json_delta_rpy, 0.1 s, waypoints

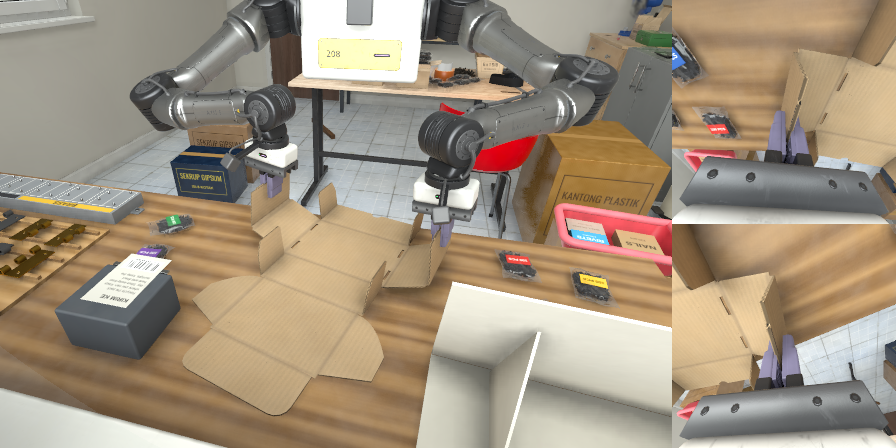R 441 -140 95, -3 -7 -100, -34 -94 8, 3. L 563 201 96, 3 7 -100, -33 -94 -8, 3. Base. Camera 1151 102 480, -83 -12 -54, -15 99 1

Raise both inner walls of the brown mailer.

{"right": {"position": {"x": 12.7, "y": 36.3, "z": 32.0}, "rotation": {"roll": -1.5, "pitch": 0.6, "yaw": 0.0}, "grip": 0.00}, "left": {"position": {"x": -12.4, "y": -38.3, "z": 32.0}, "rotation": {"roll": 1.7, "pitch": -0.6, "yaw": 0.0}, "grip": 0.00}, "base": {"forward": 0.2, "left": 0.0, "turn_left": 0.0}}
